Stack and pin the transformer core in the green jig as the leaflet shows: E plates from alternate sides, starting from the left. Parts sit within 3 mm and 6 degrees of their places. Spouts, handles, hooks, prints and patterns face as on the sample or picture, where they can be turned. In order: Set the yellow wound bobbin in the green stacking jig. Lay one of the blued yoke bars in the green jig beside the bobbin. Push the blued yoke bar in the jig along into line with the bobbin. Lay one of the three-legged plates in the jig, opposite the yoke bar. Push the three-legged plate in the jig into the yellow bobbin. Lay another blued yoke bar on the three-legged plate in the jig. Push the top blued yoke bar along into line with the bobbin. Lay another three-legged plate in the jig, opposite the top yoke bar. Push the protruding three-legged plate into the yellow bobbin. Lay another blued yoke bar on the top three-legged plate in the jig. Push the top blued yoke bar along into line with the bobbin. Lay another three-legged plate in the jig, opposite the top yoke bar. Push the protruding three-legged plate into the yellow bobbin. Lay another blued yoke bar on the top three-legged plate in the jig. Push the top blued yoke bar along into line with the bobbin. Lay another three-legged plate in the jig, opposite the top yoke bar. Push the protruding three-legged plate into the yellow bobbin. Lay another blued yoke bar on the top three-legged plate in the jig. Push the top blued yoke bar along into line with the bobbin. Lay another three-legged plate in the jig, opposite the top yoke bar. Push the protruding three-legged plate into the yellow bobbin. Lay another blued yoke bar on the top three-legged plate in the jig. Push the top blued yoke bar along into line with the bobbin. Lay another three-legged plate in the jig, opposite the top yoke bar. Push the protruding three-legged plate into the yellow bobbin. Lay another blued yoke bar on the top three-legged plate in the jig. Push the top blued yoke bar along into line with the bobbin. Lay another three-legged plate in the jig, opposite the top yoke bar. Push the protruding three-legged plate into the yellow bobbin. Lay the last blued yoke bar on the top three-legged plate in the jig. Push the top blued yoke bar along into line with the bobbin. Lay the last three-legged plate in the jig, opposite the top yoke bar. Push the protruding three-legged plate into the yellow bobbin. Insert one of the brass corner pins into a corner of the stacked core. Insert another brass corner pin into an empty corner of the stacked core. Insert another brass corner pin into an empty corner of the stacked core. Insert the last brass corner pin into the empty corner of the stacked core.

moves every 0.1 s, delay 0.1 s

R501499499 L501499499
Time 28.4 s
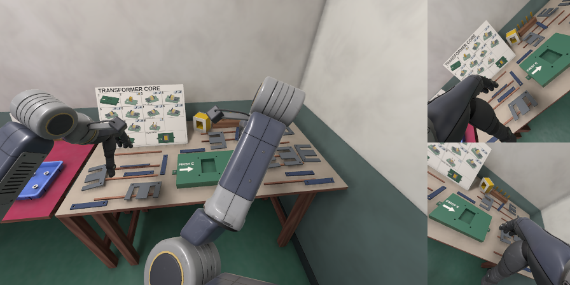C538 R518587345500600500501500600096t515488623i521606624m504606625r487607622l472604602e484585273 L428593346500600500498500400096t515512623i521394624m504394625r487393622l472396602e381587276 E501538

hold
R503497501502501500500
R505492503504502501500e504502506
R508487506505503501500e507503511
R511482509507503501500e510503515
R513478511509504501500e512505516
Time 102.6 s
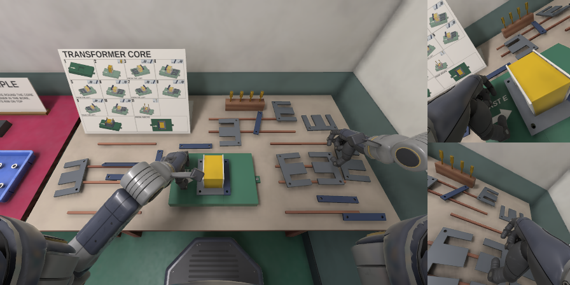C555 R588630328480598503521501598027t516518607i516576608m506544574r490540566l478539560e621547234 L470638312518598500499500400028t516483606i516423607m507456574r490460566l478461560e409627241 E500555

R483500516500518500500 L458480504500500505500
R483501517501519500500 L457480504500499505500
R482501517501519500500e501528533 L456480504500499505500
R481501517500519500500e499521538 L456481504500500505500
R481502517500518500500e495519542 L456482504500500506500
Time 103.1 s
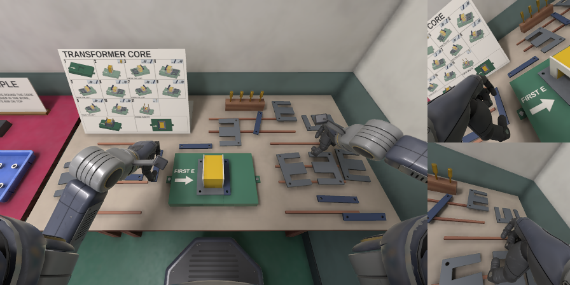C555 R579630337482598510553501585027t516518607i516576608m506544574r490540566l478539560e622562249 L446627315509600500500500400028t516483606i516423607m507456574r490460566l478461560e401622240 E500555

R482502517500518500500 L459485504500500505500
R482502516500518500500 L465488504500500504500
R482503516500518500500 L472493503500499504500
R482503516500518500500 L478498501500499503500
R481503517500518500500 L487500500
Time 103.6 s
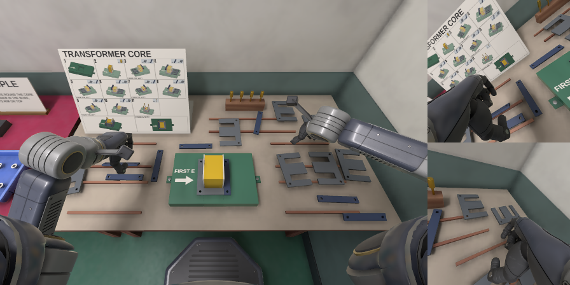C555 R569632347486598516578501562027t516518607i516576608m506544574r490540566l478539560e616571272 L429622317501600499500499400028t516483606i516423607m507456574r490460566l478461560e395617238 E500555

R481504516500518500500e475509542 L495500500501500501500
R482504516500518500500
R482503517500518500500
R482503517500518500500
R482504516500518500500
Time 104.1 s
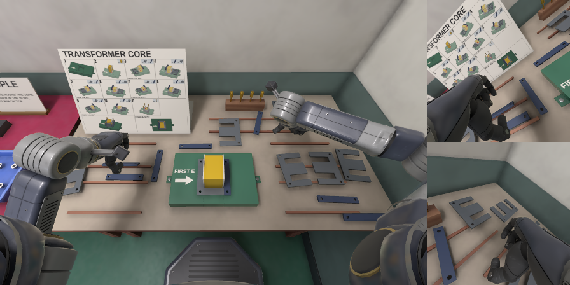C555 R560634357492598519595501532027t516518607i516576608m506544574r490540566l478539560e601577292 L428622317500600500500500400028t516483606i516423607m507456574r490460566l478461560e395617237 E500555

R482505516501518500500
R481505516501518500500e465505526
R481504517500518500500
R482504517500517500500
R482506517500517500500
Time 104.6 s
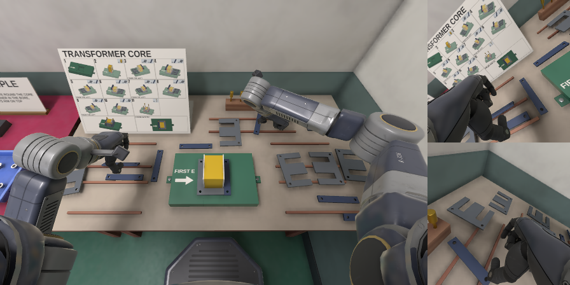C555 R550637366499598521600501499027t516518607i516576608m506544574r490540566l478539560e581580306 L428622317500600500500500400028t516483606i516423607m507456574r490460566l478461560e395617237 E500555

R483507517500518500500
R484508514500516500500
R486509512501513500500
R492506507501508500500
R498502502
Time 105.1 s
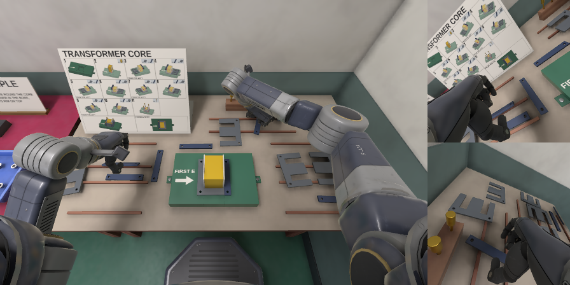C555 R542641374505598520596501473027t516518607i516576608m506544574r490540566l478539560e563582312 L428622317500600500500500400028t516483606i516423607m507456574r490460566l478461560e395617237 E500555

hold
hold
hold
hold
R501499499 L502500499
R502499499
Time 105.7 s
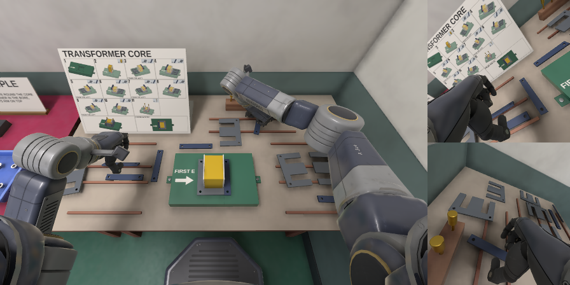C555 R542641374505598521596501473027t516518607i516576608m506544574r490540566l478539560e563582312 L428622317501600500500500400028t516483606i516423607m507456574r490460566l478461560e395617237 E500555

hold
hold
hold
R501508500500501501500
R501516500501501502500
R501518500e496504500
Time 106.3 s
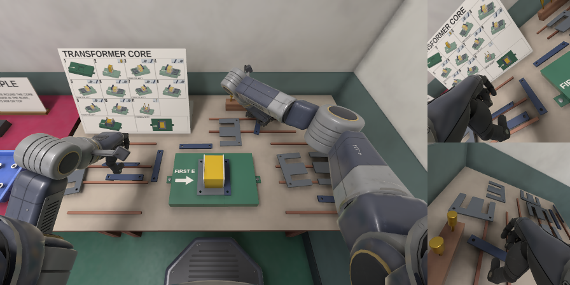C555 R543644374504598521596502472027t516518607i516576608m506544574r490540566l478539560e562584312 L428622317501600500500500400028t516483606i516423607m507456574r490460566l478461560e395617237 E500555

R501515499e496503500
R500508499
hold
hold
hold
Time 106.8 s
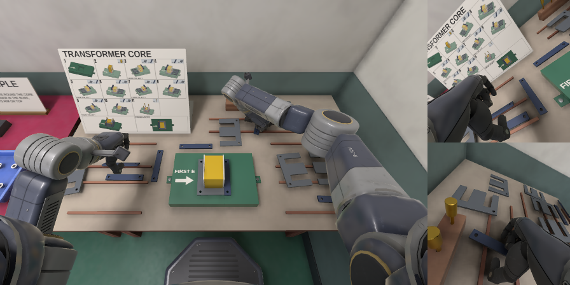C555 R543649374503598522596503472027t516518607i516576608m506544574r490540566l478539560e561585311 L428622317501600500500500400028t516483606i516423607m507456574r490460566l478461560e395618237 E500555

Rt501505500i501495500
hold
Ri501495500
Ri500495500
Rt500501500i500495500
Rt500499500i501495500
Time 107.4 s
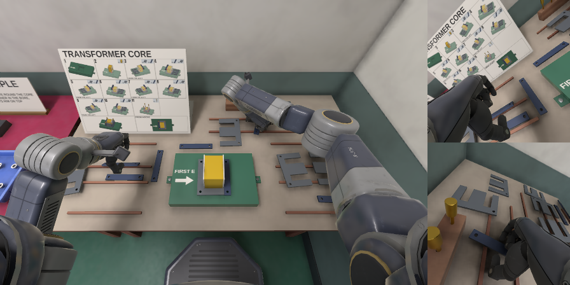C555 R543649374503598522596503472018t517523607i517568608m506544574r490540566l478539560e561585311 L428622317501600500500500400028t516483606i516423607m507456574r490460566l478461560e395618237 E500555

Rt500496500i501495500
Ri501495500
Ri500495500
Rt500504499i500499499m500500499l500500499
Rt500507499i500498498m500500497r500500498l501501498
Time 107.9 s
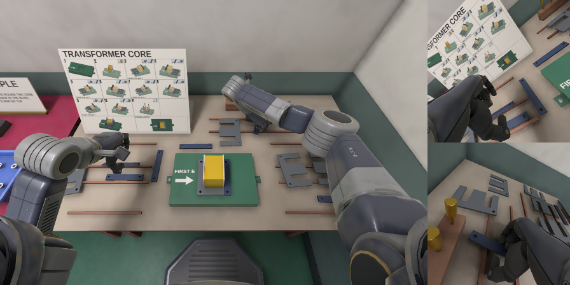C555 R543649374503598522596503472017t517520607i518562608m506543574r490540566l478539560e561585311 L428622317500600500500500400028t516483606i516423607m507456574r490460566l478461560e395618237 E500555

Rt501510498i501495497m500500497r500500497l501500497
Rt501508498i501494498m500500497r500500497l501500497
Rt501506498i501494498m500500497r500500497l501500497
Rt500506498i501494498m500500497r500500497
Ri501493498m500500497r500500497l500500498
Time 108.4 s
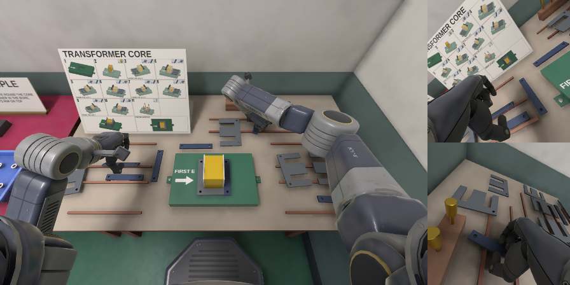C555 R543649374503598522596503472009t518528607i518561607m506544569r490540561l479539555e562585312 L428622317501600500500500400028t516483606i516423607m507456574r490460566l478461560e395618237 E500555

R501501499m500500497r500500497l500500498
Ri501492497m500500497l500500498
Rm500500497r500501498l500501498
hold
R501500499m500501498r500501498l500501499
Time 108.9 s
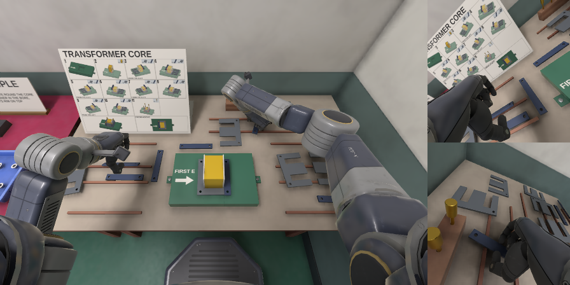C555 R543649375504598522596503472008t518529607i518561608m506544564r490541558l479540552e561585312 L428622317501600500500500400028t516483606i516423607m507456574r490460566l478461560e395618237 E500555

R501499499
R501495499
R501491499r499501499l500501499
R501489499
R500488499i502491495r500502499
R500489499
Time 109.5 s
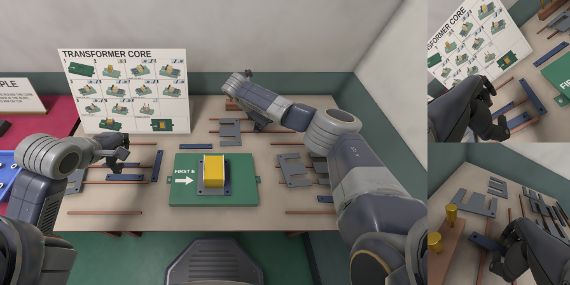C555 R543645374503598522596503472009t518529607i518561609m506545563r490542556l478542551e563583312 L428622317500600500500500400028t516483606i516423607m507456574r490460566l478461560e395617237 E500555

R500492499
R501495499
hold
hold
hold
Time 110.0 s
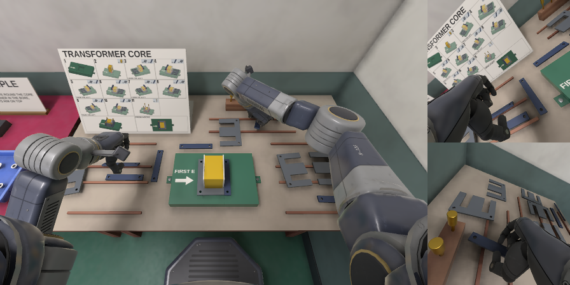C555 R543643374503598521596503472009t518529607i518561608m506545563r490543556l478542551e563582312 L428622317500600500500500400028t516483606i516423607m507456574r490460566l478461560e395617237 E500555

R496495496500494500500
R491491492500487500500
R489490491501483499500
R488492491501482499500e514496497
R488494490501481500500e515495497
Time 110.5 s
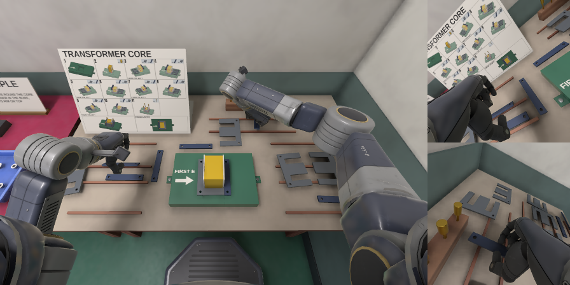C555 R538639371499597523600502495009t518529607i518561608m506545563r490543556l478542551e569581311 L428622317501600500500500400028t516483606i516423607m507456574r490460566l478461560e395618237 E500555

R488494490501481500500
R488494490501481500500t498503498r499500500
R488494491501482500500
R488495491501482500500
R488495491501481500500e511495497
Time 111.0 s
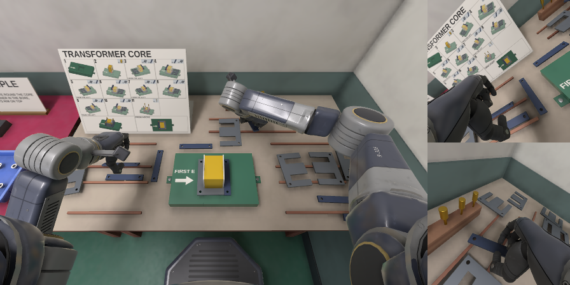C555 R531637367491597523595502530009t517529608i518561608m506545563r490543556l478542551e576580308 L428622317501600500500500400028t516483606i516423607m507456574r490460566l478461560e395618237 E500555

R488495491501481500500e511493497
R489495491501482500500e510494497
R489495491501482500500
R488495491501481500500
R488496491501481500500
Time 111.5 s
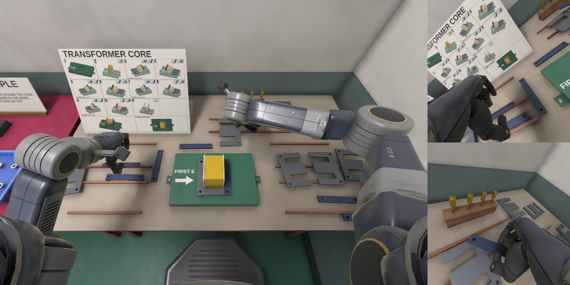C555 R524635362484597520579500561009t517529608i518561608m506545563r490543556l478542551e582577306 L428622317501600500500500400028t516483606i516423607m507456574r490460566l478461560e395618237 E500555

R488496491501482500500e511493496
R489496491501482501500
R488495491501481501500
R488496490501481501500
R489496491501482500500
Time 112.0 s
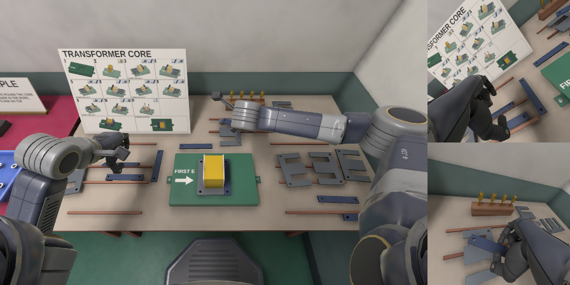C555 R517633357477596515553500585009t517529608i518561608m506545563r490543556l478542551e589575303 L428622317501600500500500400028t516483606i516423607m507456574r490460566l478461560e395617237 E500555

R489496491501482500500e510493495
R488496491501481501500e509492495
R488497491500481501500e510495494
R489497491500482501500e510495494
R489496491501482501500e508493495
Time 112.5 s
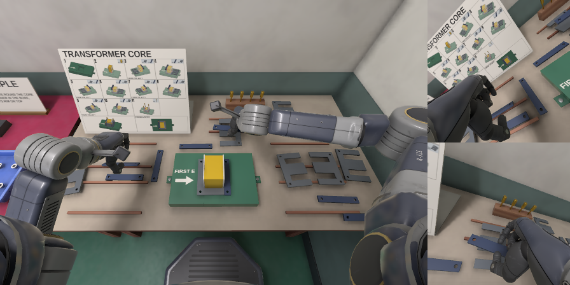C555 R510631353473596507520499598009t516529608i518561608m506545563r490543556l478542551e593572300 L428622317501600500500500400028t516483606i516423607m507456574r490460566l478461560e395617237 E500555

R488496491501481501500e506493496
R488497491501481501500e507493496
R489497491500482501500e505493497
R488497491500482501500e505491498
R488497492501481502500e503489499
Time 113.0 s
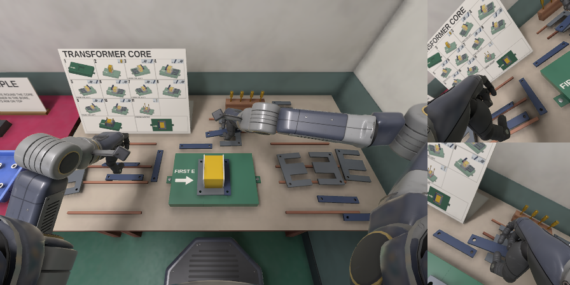C555 R503630348471596498485498599009t516529608i518561608m506545563r490543556l478542551e596568299 L428622317500600500500500400028t516483606i516423607m507456574r490460566l478461560e395618237 E500555

R489498491500481502500
R489498491500482501500
R488498491500482501500
R488498491500481501500 L500499499
R488498490500481501500e493486506
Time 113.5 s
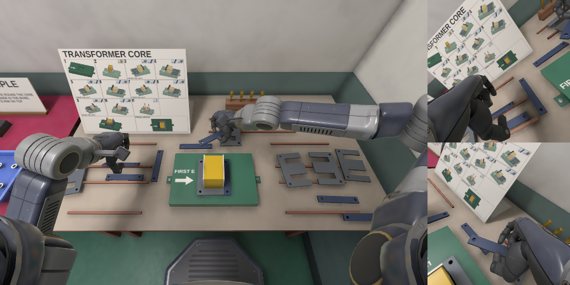C555 R496630343471595487452497588009t516529608i518561608m506545563r490543556l478542551e595561300 L428622317500600500500500400028t516483606i516423607m507456574r490460566l478461560e395618237 E500555

R488498491501481501500 Le498499502
R489499491500481501500
R489499490500481501500
R489498490500481501500
R489500489500481501500
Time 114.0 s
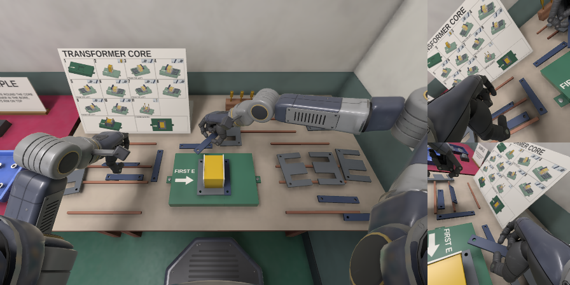C555 R490629338476594478424496565009t516529608i518561608m506545563r490543556l478542551e593564302 L428622317500600500500500400028t516483606i516423607m507456574r490460566l478461560e395617237 E500555

R488501489500481501500
R488501489500481501500
R490501490499481501500e486516506
R490502490499482501500e484512507
R490503489500482501500e482511508
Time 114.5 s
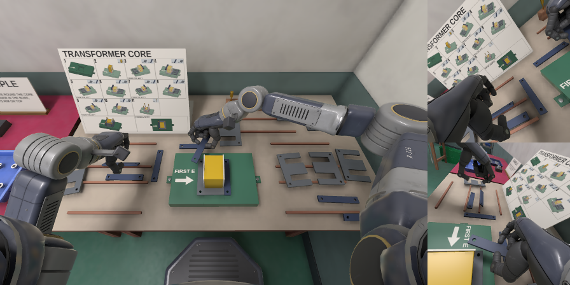C555 R484630333483594469407495535009t516529608i518561608m506545563r490543556l478542551e586575305 L428622317500600500500500400028t516483606i516423607m507456574r490460566l478461560e395617237 E500555

R491504488500481501500
R492506488499481501500
R493509488499482500500
R497513488500485500500t501503497
R502514489500490500500
